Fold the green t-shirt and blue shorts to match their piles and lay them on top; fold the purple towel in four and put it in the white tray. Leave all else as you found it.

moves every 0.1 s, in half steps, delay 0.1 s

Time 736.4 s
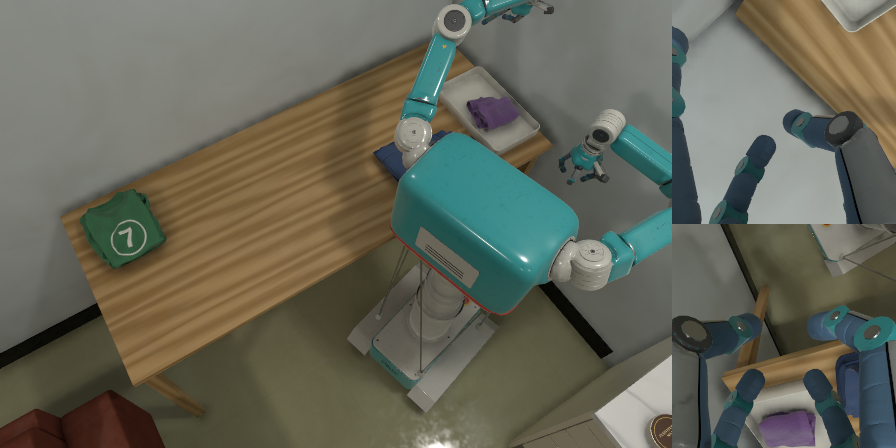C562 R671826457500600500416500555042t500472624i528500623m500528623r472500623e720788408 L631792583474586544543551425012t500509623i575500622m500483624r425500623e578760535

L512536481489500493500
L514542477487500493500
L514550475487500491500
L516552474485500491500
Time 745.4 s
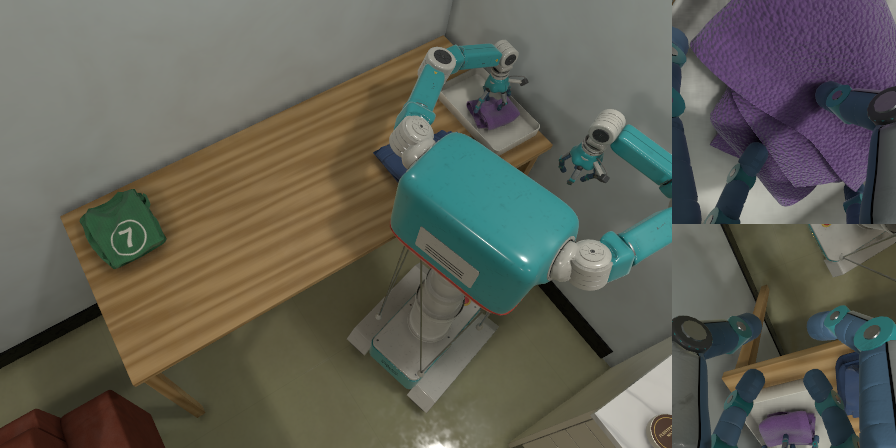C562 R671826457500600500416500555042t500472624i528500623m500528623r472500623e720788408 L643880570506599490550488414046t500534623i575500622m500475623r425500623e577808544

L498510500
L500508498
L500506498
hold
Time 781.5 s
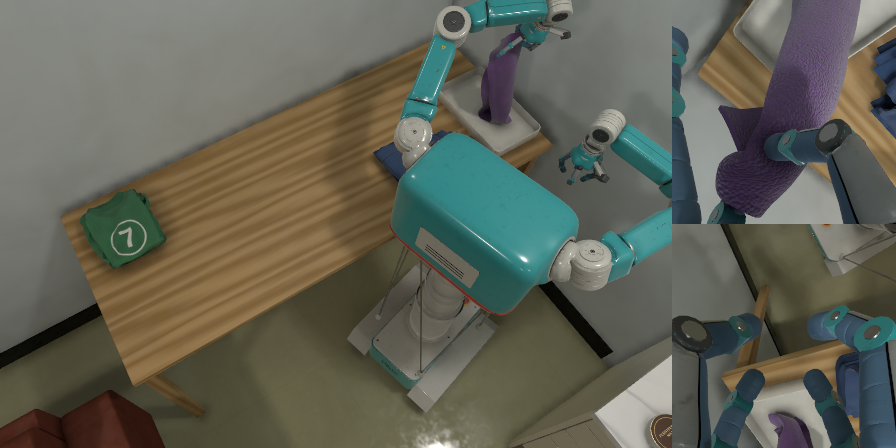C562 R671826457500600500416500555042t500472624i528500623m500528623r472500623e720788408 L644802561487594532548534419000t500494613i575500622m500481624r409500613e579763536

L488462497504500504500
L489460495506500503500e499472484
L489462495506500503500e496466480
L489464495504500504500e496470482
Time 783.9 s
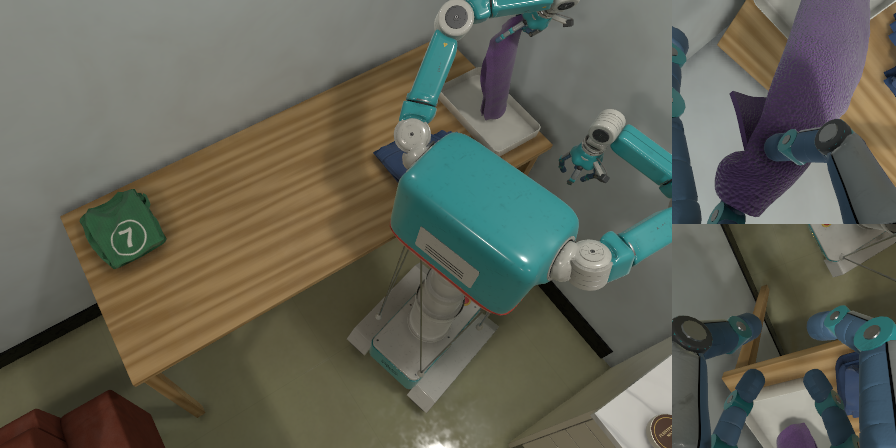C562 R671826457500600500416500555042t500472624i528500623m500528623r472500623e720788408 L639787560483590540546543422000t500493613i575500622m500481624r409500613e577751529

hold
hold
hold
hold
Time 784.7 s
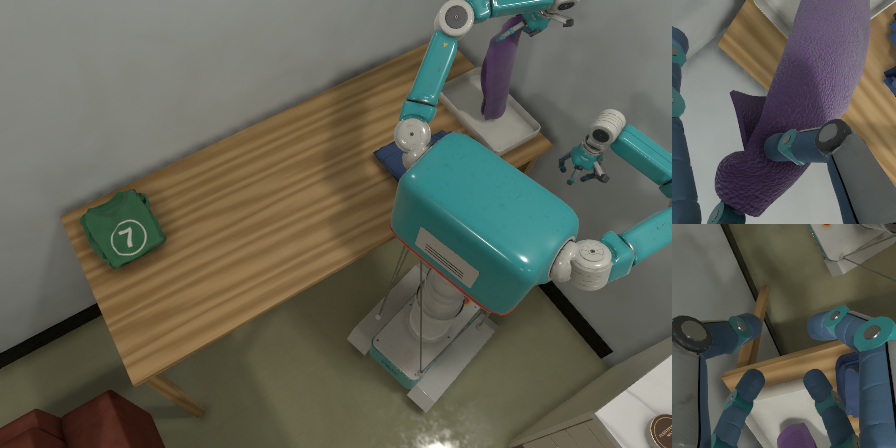C562 R671826457500600500416500555042t500472624i528500623m500528623r472500623e720788408 L639787560483590540546543422000t500493613i575500622m500481624r409500613e577751529

hold
hold
hold
hold
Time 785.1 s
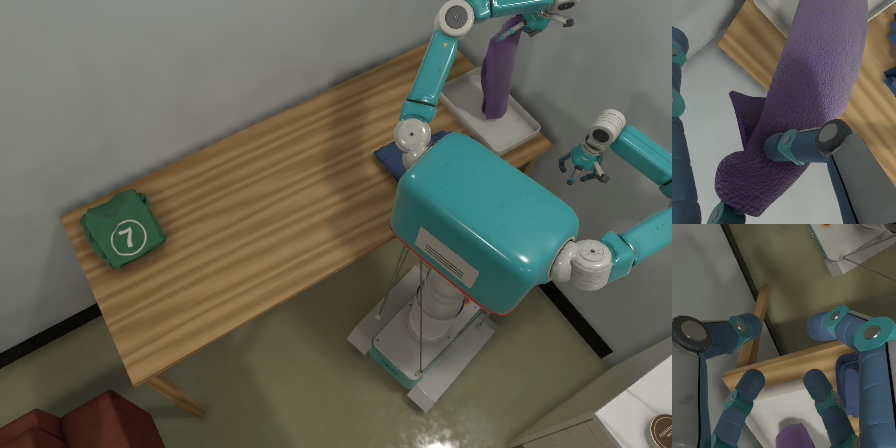C562 R671826457500600500416500555042t500472624i528500623m500528623r472500623e720788408 L639787560483590540546543422000t500493613i575500622m500481624r409500613e577751529

hold
hold
hold
hold
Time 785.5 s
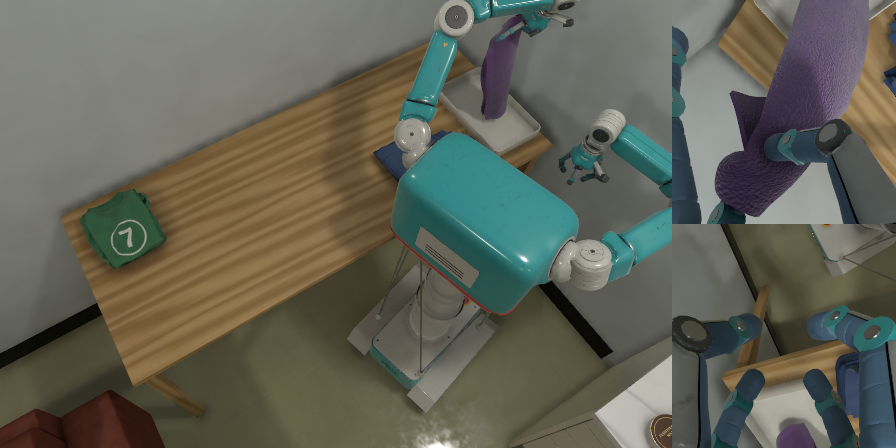C562 R671826457500600500416500555042t500472624i528500623m500528623r472500623e720788408 L639787560483590540546543422000t500493613i575500622m500481624r409500613e577751529

hold
hold
L500496496
L501496494
L503496490498502500500
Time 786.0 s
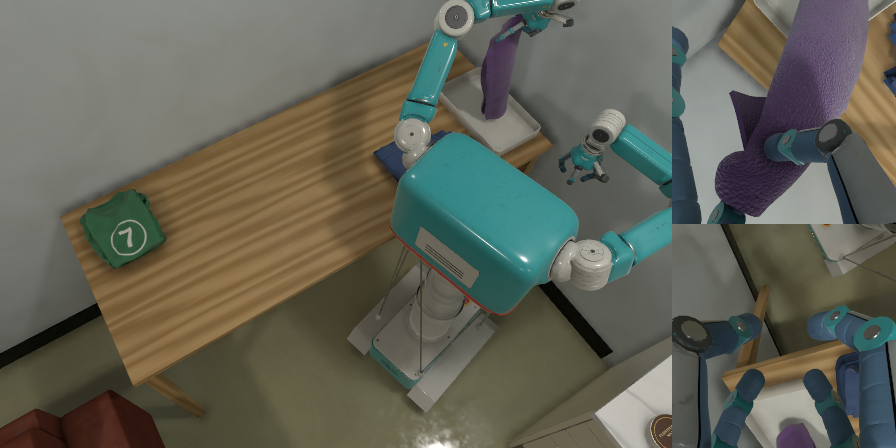C562 R671826457500600500416500555042t500472624i528500623m500528623r472500623e720788408 L639787560483590540546543422000t500493613i575500622m500481624r409500613e577751529

L503498490
L503498488498504500500
L503498486498504500500
L505496484498504500500
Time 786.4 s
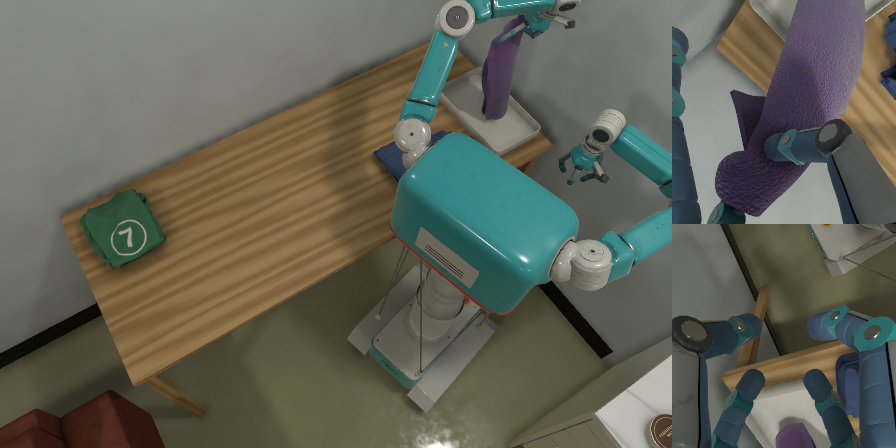C562 R671826457500600500416500555042t500472624i528500623m500528623r472500623e720788408 L640787558483590539544542421000t500493613i575500622m500481624r409500613e578751529

L504496482496504500500
L506496481496504500500
L506496479496506500500
L508496477494506499500
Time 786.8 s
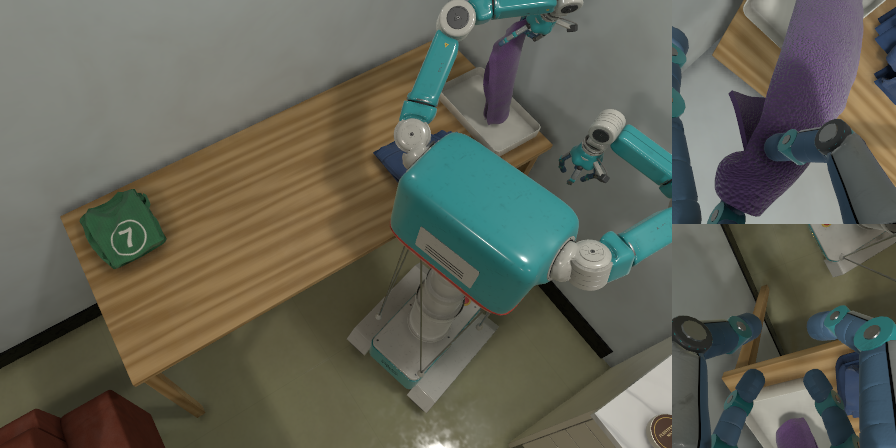C562 R671826457500600500416500555042t500472624i528500623m500528623r472500623e720788408 L641787555484591537542541419000t500493613i575500622m500481624r409500613e579750528

L508496475494506499500
L508496475494508501500
L510496473494508501500e505490489
L510496473494508499500e503484486
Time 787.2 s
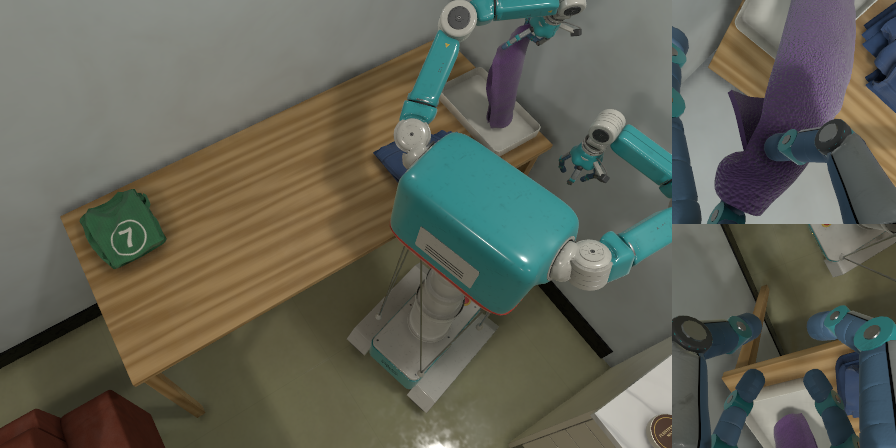C562 R671826457500600500416500555042t500472624i528500623m500528623r472500623e720788408 L643787550486593534538537415000t500493613i575500622m500481624r409500613e579750528

L509496471494508499500
L509502469492510499500
L511506469492510499500
L511510471490510497500
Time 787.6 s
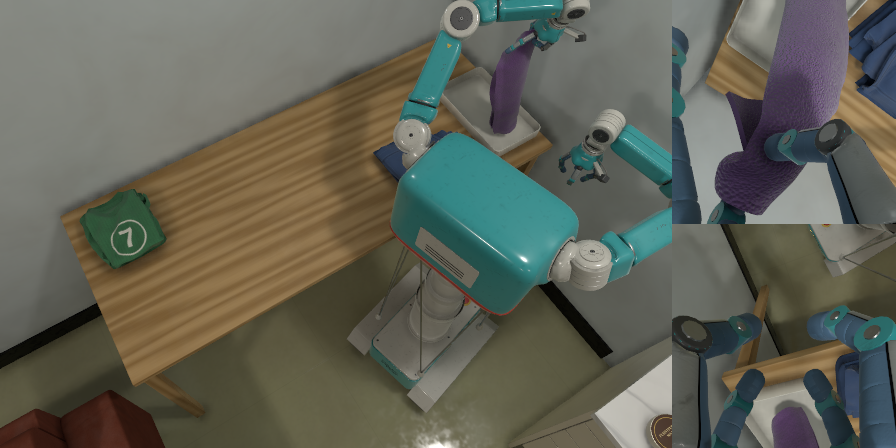C562 R671826457500600500416500555042t500472624i528500623m500528623r472500623e720788408 L646787544488595530532532411000t500493613i575500622m500481624r409500613e580748525

L508514475490508497500
L503518486492506497500
L499520494494504497500
L498524500494502497500
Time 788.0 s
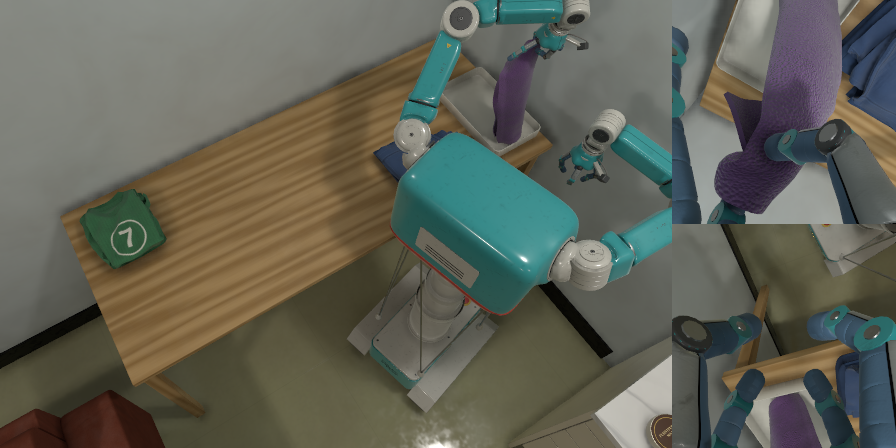C562 R671826457500600500416500555042t500472624i528500623m500528623r472500623e720788408 L648791539492597524527526407000t500494613i575500622m500481624r409500613e580750527

L496528502494502497500
L495524507494502497500
L495520511494500497500
L493516515
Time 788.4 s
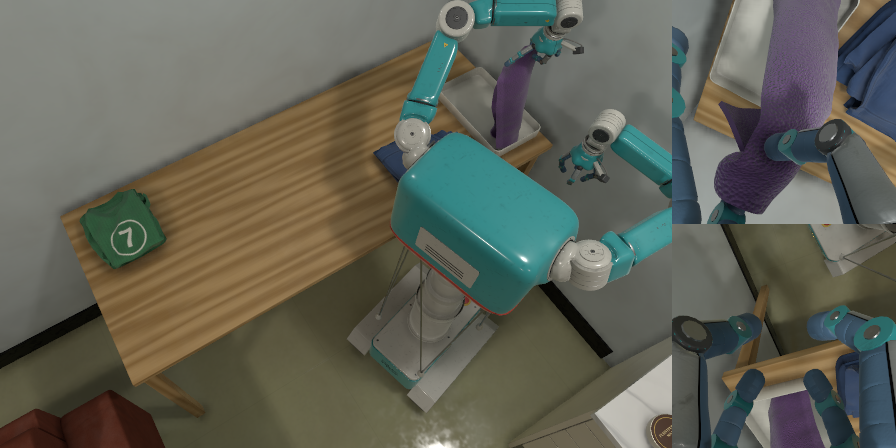C562 R671826457500600500416500555042t500472624i528500623m500528623r472500623e720788408 L648797540494598520526520406000t500494613i575500622m500481624r409500613e578753530

L491512517496500498500
L495506512
hold
hold
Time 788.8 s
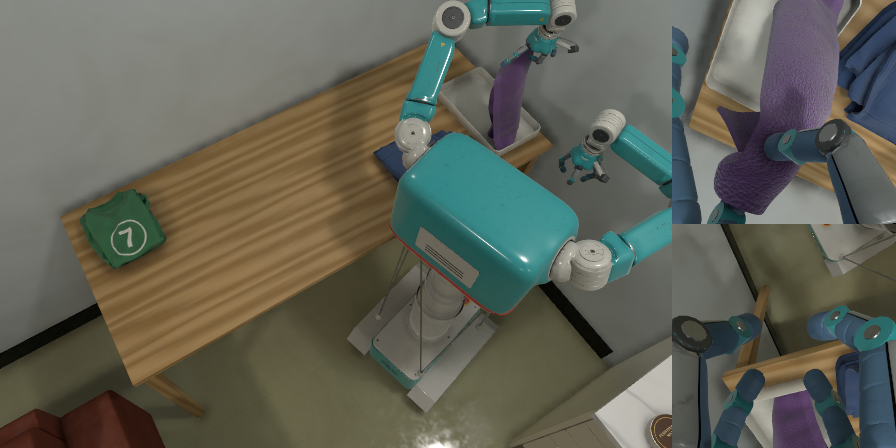C562 R671826457500600500416500555042t500472624i528500623m500528623r472500623e720788408 L647800543496599516527517405000t500494613i575500622m500481624r409500613e576755532

hold
hold
L498496498500500498500
hold
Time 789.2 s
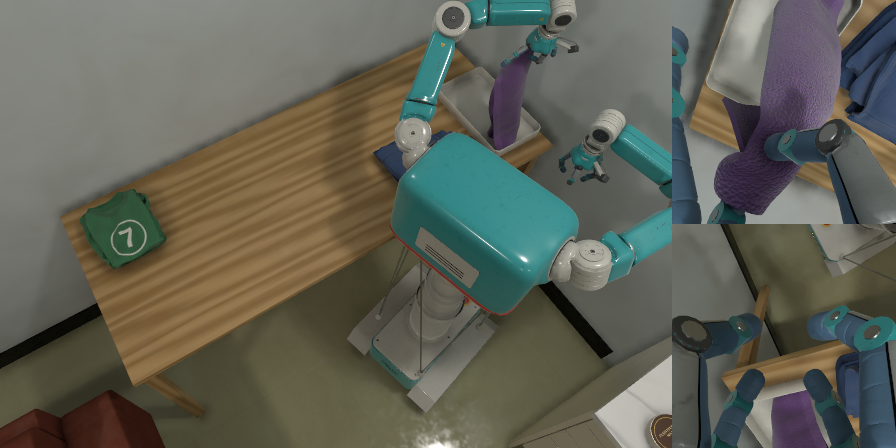C562 R671826457500600500416500555042t500472624i528500623m500528623r472500623e720788408 L647800543496599517527517405000t500494613i575500622m500481624r409500613e577755532

hold
L495502507
L494506521496500498500
L493510529494500497500
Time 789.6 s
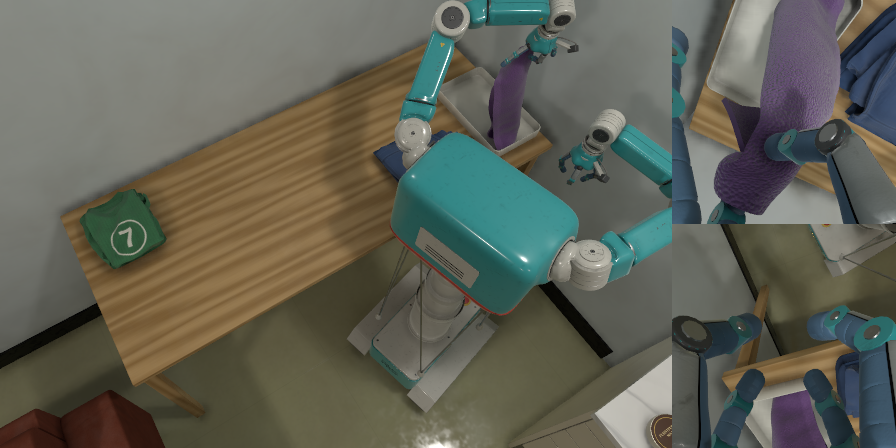C562 R671826457500600500416500555042t500472624i528500623m500528623r472500623e720788408 L647801544496599516527517405000t500494613i575500622m500481624r409500613e576755533

L491510531496500496500
L491512529496500496500
L492512525496500496500
L494514523496500496500
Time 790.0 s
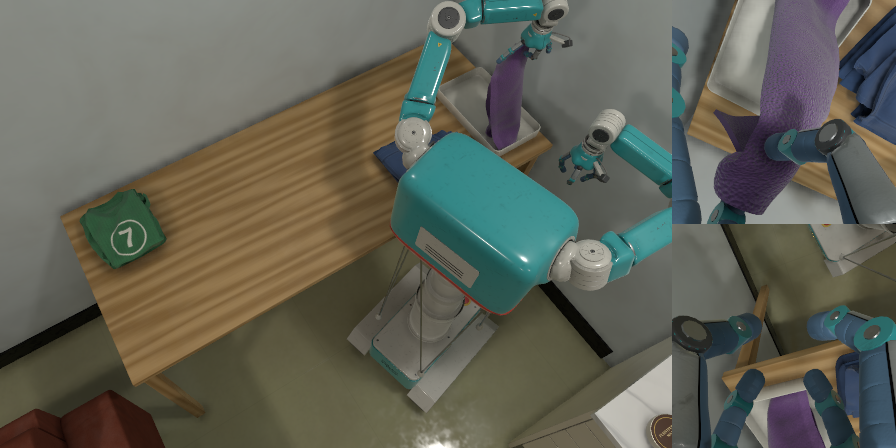C562 R671826457500600500416500555042t500472624i528500623m500528623r472500623e720788408 L645804550499599512527512405000t500494613i575500622m500481624r409500613e574758535

L494514523
L494516521498498498500
L494516521498498496500
L494516521498498496500
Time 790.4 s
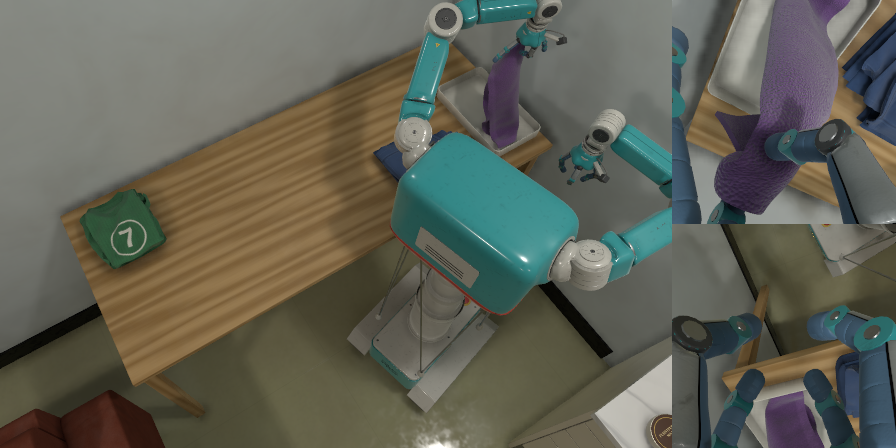C562 R671826457500600500416500555042t500472624i528500623m500528623r472500623e720788408 L644808555500600510528509404000t500494613i575500622m500481624r409500613e573761537

L492518519498498496500
L494518519e494506505
L496516518498498498500
L495516516498498496500
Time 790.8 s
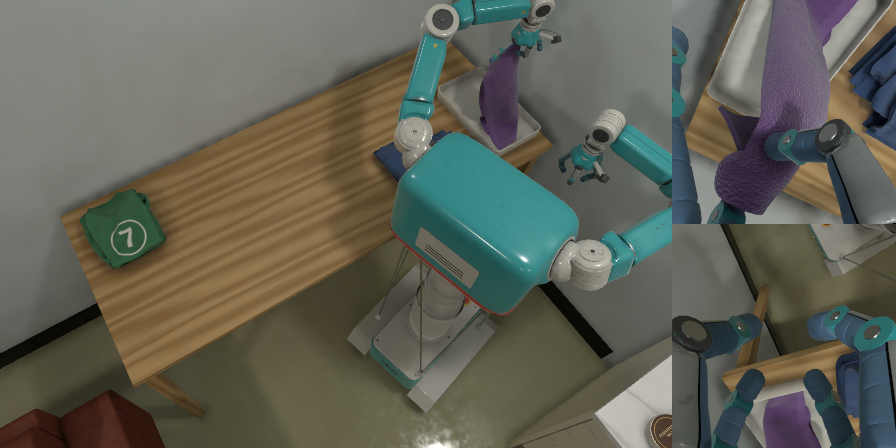C562 R671826457500600500416500555042t500472624i528500623m500528623r472500623e720788408 L643812560503600508529507405000t500494613i575500622m500481624r409500613e571764539

L495518516498498496500
L493516515
L497512512498500498500
L497512510498500498500
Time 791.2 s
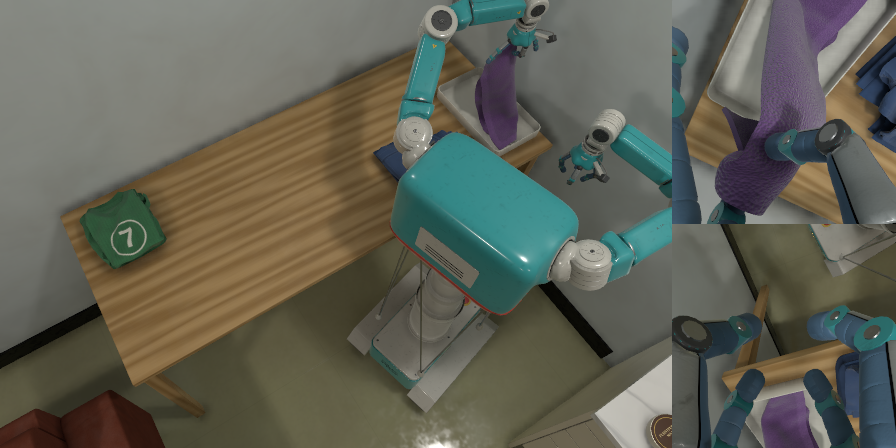C562 R671826457500600500416500555042t500472624i528500623m500528623r472500623e720788408 L643816564504600506531505405000t500494613i575500622m500481624r409500613e570766540

L497512510498498498500
L497510508
L497508506500500498500
L496506504500500498500
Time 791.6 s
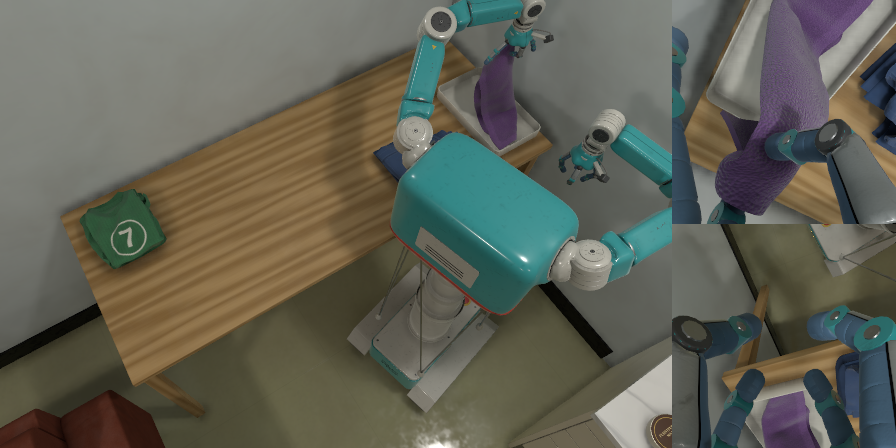C562 R671826457500600500416500555042t500472624i528500623m500528623r472500623e720788408 L642820566506600505532503405000t500494613i575500622m500481624r409500613e570768541

L496506504
L498504504
L498502502498500498500
hold
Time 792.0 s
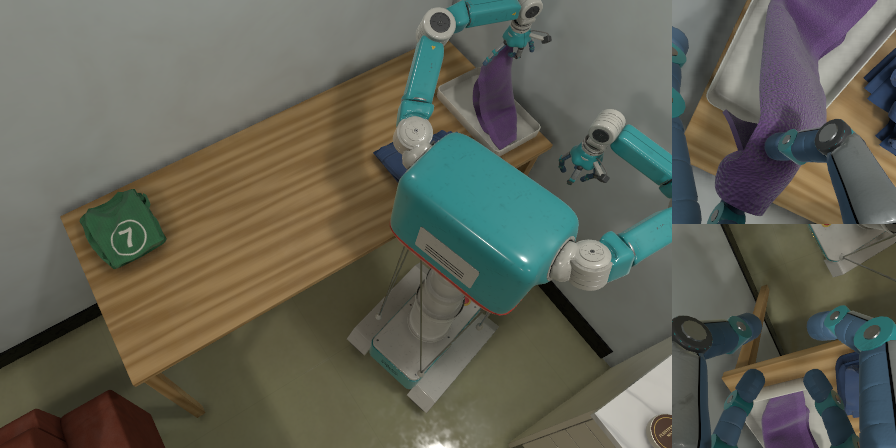C562 R671826457500600500416500555042t500472624i528500623m500528623r472500623e720788408 L642822568506600505532502405000t500494613i575500622m500481624r409500613e570769542

L498496500
hold
hold
hold
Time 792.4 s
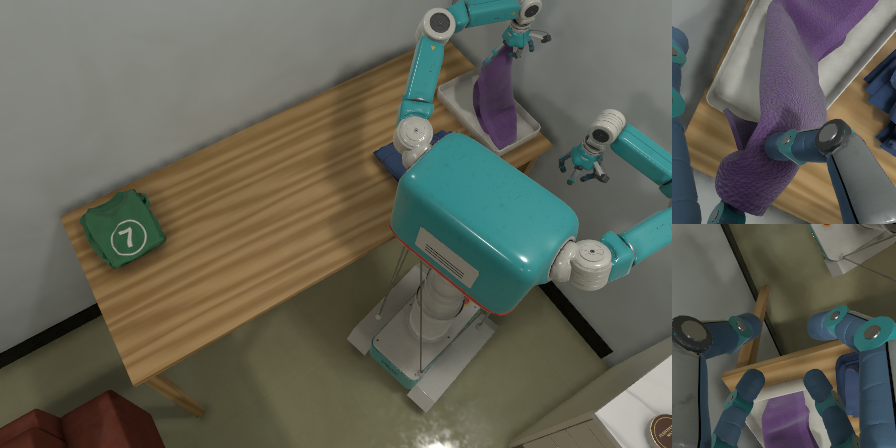C562 R671826457500600500416500555042t500472624i528500623m500528623r472500623e720788408 L642822568507600504532501405000t500494613i575500622m500481624r409500613e569770542

L498498498
hold
hold
hold
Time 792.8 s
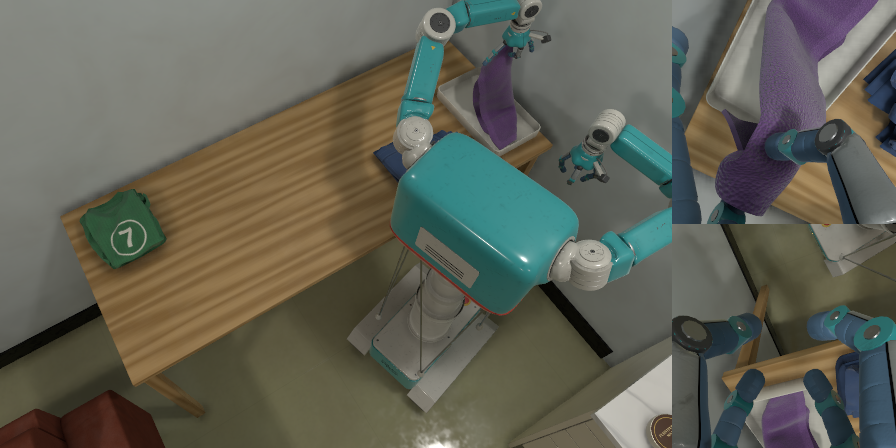C562 R671826457500600500416500555042t500472624i528500623m500528623r472500623e720788408 L642822568507600504532501405000t500494613i575500622m500481624r409500613e569770542

hold
hold
hold
hold
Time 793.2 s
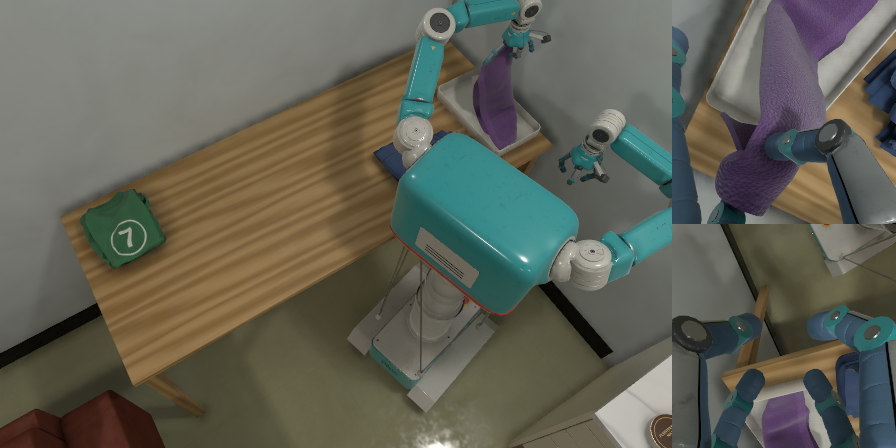C562 R671826457500600500416500555042t500472624i528500623m500528623r472500623e720788408 L642822568507600504532501405000t500494613i575500622m500481624r409500613e569770542

hold
L498498500
L498500502502500500500
L498504504
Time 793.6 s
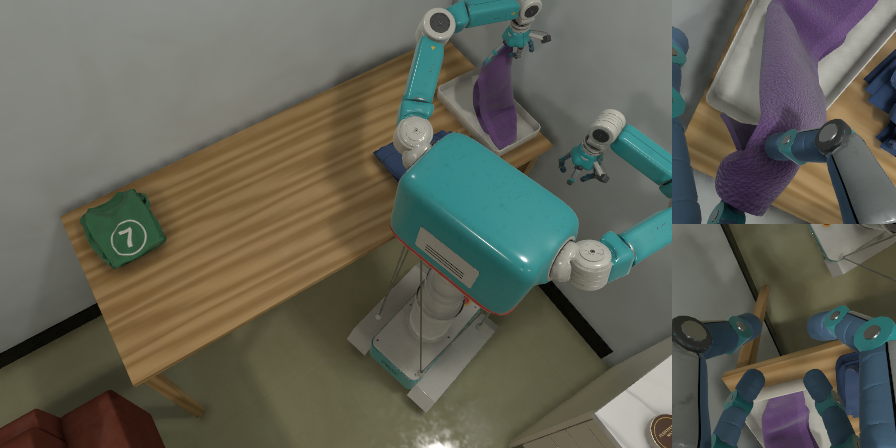C562 R671826457500600500416500555042t500472624i528500623m500528623r472500623e720788408 L642822568507600504532501405000t500494613i575500622m500481624r409500613e569770542

L497506506502498502500
L497508508
L497510510502498500500
L495514514504498500500
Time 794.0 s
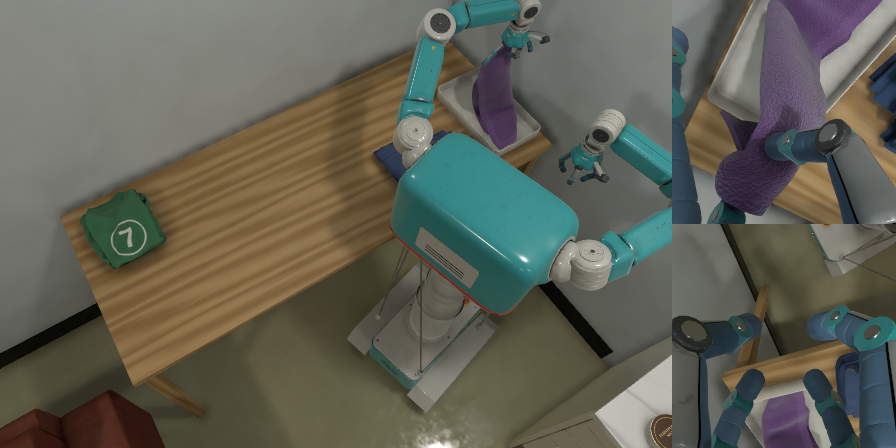C562 R671826457500600500416500555042t500472624i528500623m500528623r472500623e720788408 L642824570506600505532503405000t500494613i575500622m500481624r409500613e570771542

L495514516
L495514516504498502500
L493518517504498502500
L494518519504498502500
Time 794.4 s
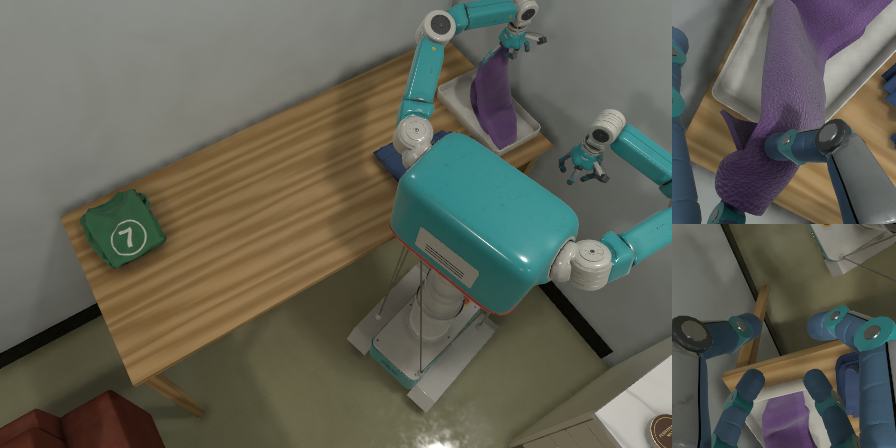C562 R671826457500600500416500555042t500472624i528500623m500528623r472500623e720788408 L641828573506600508534505406000t500494613i575500622m500481624r409500613e570772543

L492518521504498502500
L494516519504498500500
L492516519504498500500
L492516521504498502500
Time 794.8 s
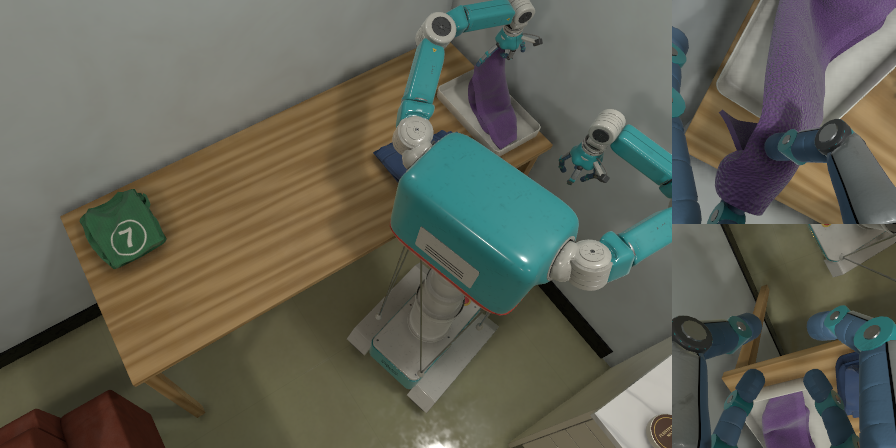C562 R671826457500600500416500555042t500472624i528500623m500528623r472500623e720788408 L640832578505599510535508407000t500494613i575500622m500481624r409500613e570775543

L492516519504498502500
L492516519504498502500
L490516519506498501500
L490516519506498501500
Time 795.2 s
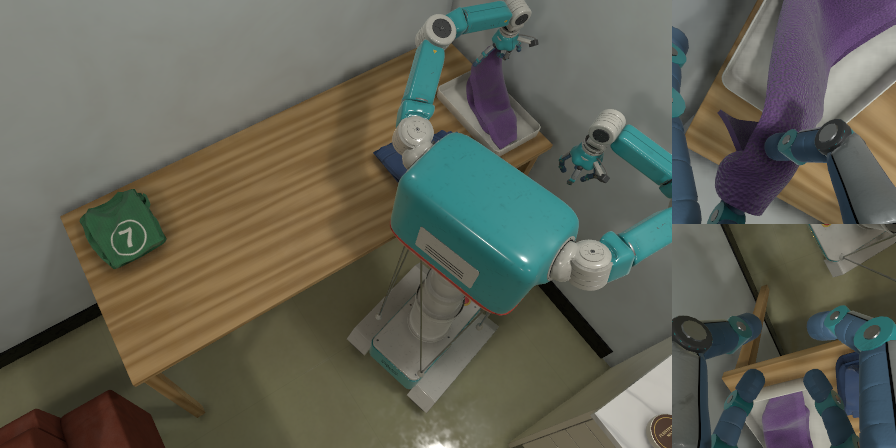C562 R671826457500600500416500555042t500472624i528500623m500528623r472500623e720788408 L638836582504599513536511407000t500494613i575500622m500481624r409500613e571777544

L490516519506496503500
L490514521508496503500
L490514521508498503500
L490514519508498501500
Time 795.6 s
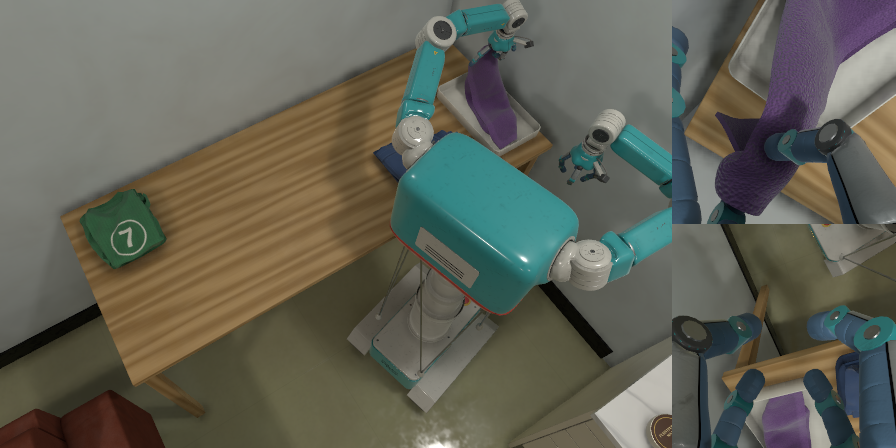C562 R671826457500600500416500555042t500472624i528500623m500528623r472500623e720788408 L637841587501598519538517409000t500494613i575500622m500481624r409500613e571779544

L490516519508498503500
L490514519506498503500
L490514521506498503500
L490512519508498501500
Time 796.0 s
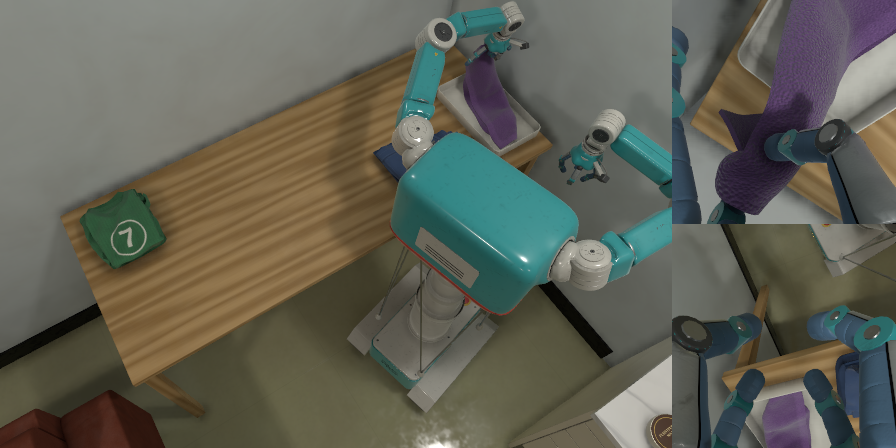C562 R671826457500600500416500555042t500472624i528500623m500528623r472500623e720788408 L635845592499597524539522411000t500493613i575500622m500481624r409500613e572781545

L490510517508498501500
L489508515506498501500
L491508513504498502500
L491506513504498502500
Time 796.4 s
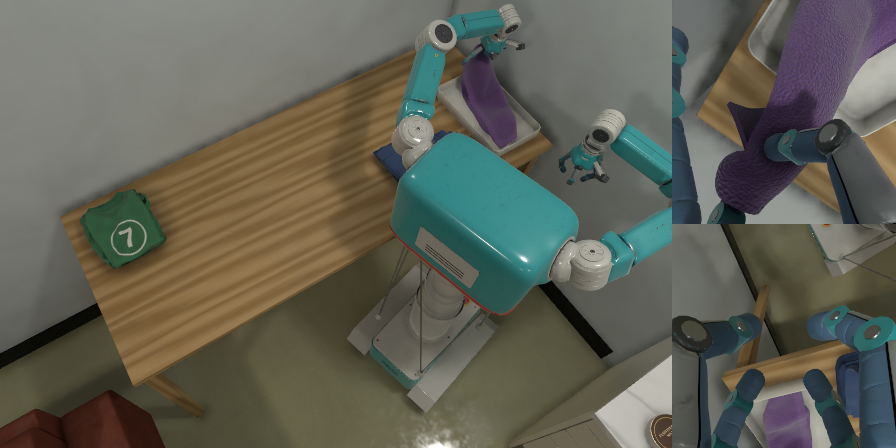C562 R671826457500600500416500555042t500472624i528500623m500528623r472500623e720788408 L633847596497596529540528413000t500493613i575500622m500481624r409500613e572783545

L493504509
L494502505502500502500
L496500504502500502500
hold
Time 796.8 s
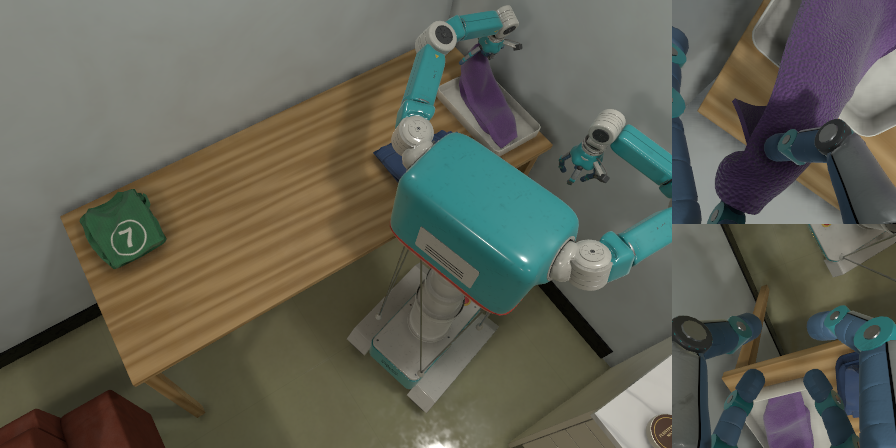C562 R671826457500600500416500555042t500472624i528500623m500528623r472500623e720788408 L631849599496595531540530413000t500493613i575500622m500481624r409500613e572784545

hold
hold
hold
hold
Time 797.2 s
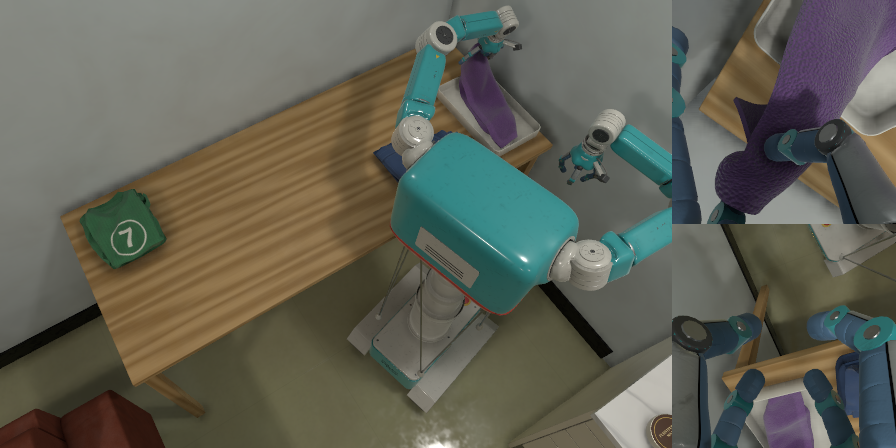C562 R671826457500600500416500555042t500472624i528500623m500528623r472500623e720788408 L631849599495595531540531414000t500493613i575500622m500481624r409500613e573784545

L500494496
L499490494
L499484494
L499482494
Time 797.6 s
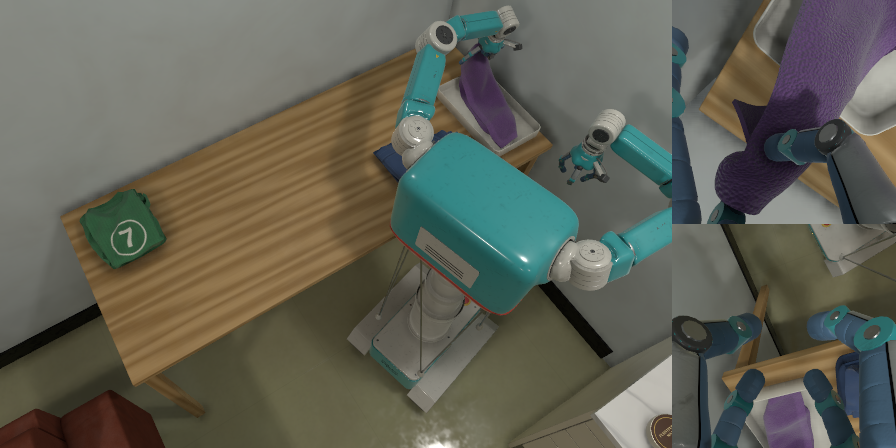C562 R671826457500600500416500555042t500472624i528500623m500528623r472500623e720788408 L631849599495595531540531414000t500493613i575500622m500481624r409500613e572784545

L501480492
L501478490
L501476488500502500500
L501472486
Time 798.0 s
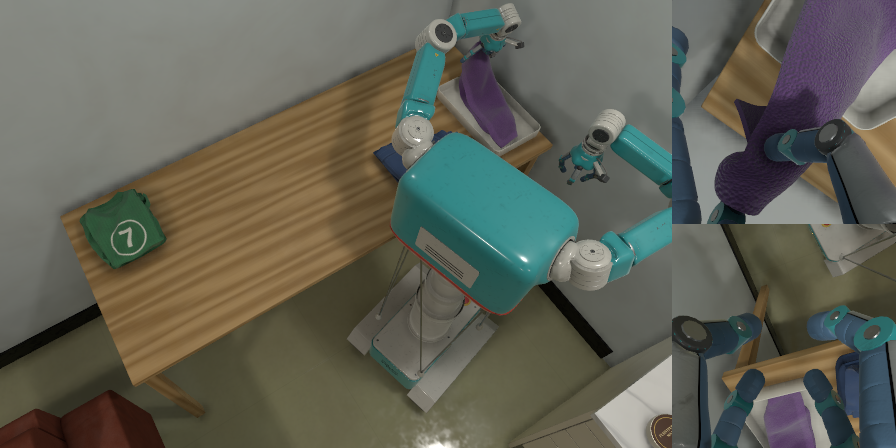C562 R671826457500600500416500555042t500472624i528500623m500528623r472500623e720788408 L632845597495595531540531414000t500493613i575500622m500481624r409500613e572782545

L503470484
L503468484498500502500e499478492
L502466482498502502500
L504462480
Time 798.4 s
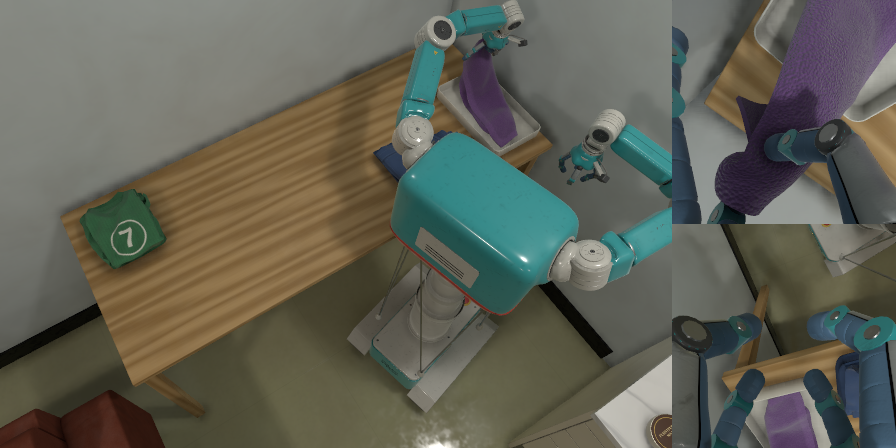C562 R671826457500600500416500555042t500472624i528500623m500528623r472500623e720788408 L632840594495595531539530413000t500493613i575500622m500481624r409500613e571778544

L504460478
L504458476500502502500
L506456473
L506456473
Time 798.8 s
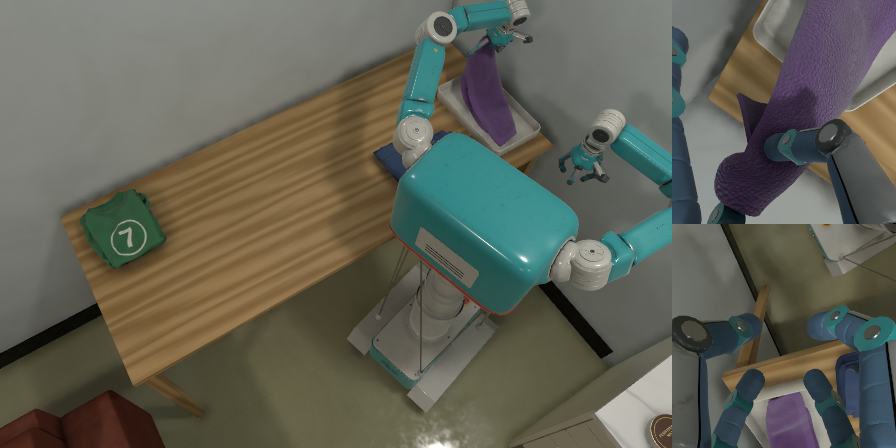C562 R671826457500600500416500555042t500472624i528500623m500528623r472500623e720788408 L633832590494595531538531413000t500493613i575500622m500481624r409500613e570773543

L506456473498502500500
L505458471498502502500
L507458471
L507458469500502502500
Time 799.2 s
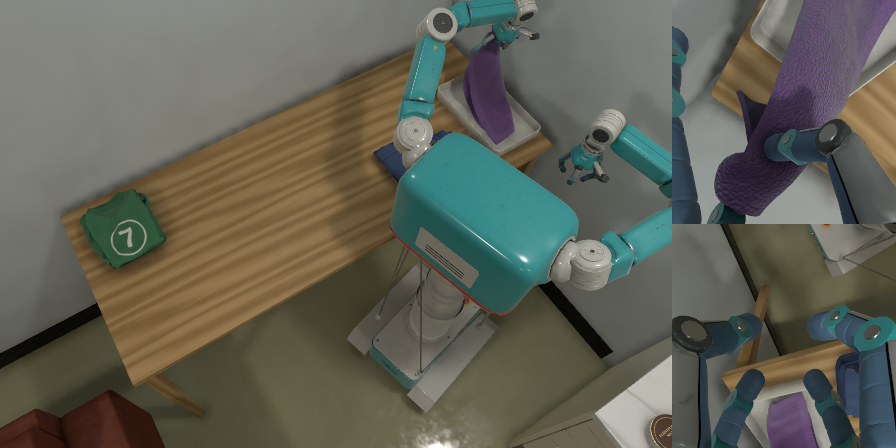C562 R671826457500600500416500555042t500472624i528500623m500528623r472500623e720788408 L635823584494595531536531412000t500493613i575500622m500481624r409500613e570768541

L507458469
L507460469500502502500
L507458467
L507458467500502502500
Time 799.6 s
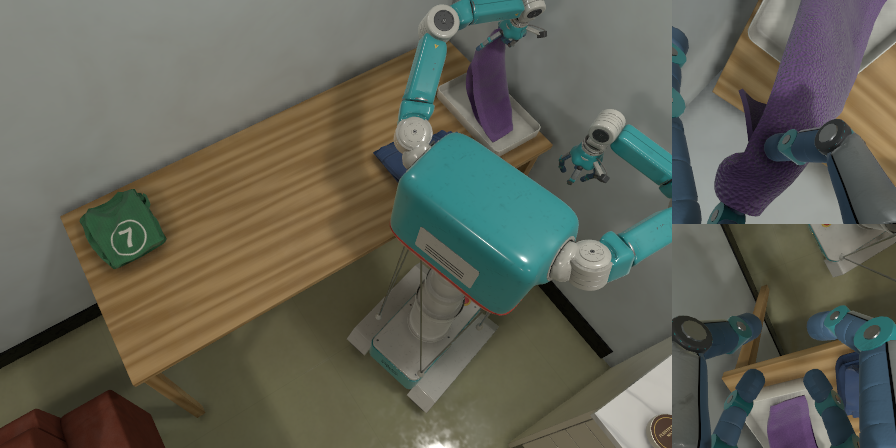C562 R671826457500600500416500555042t500472624i528500623m500528623r472500623e720788408 L636815578493595531535531412000t500493613i575500622m500481624r409500613e571764539

L507458465
L509460465500502504500
L509462465
L507464467502500502500
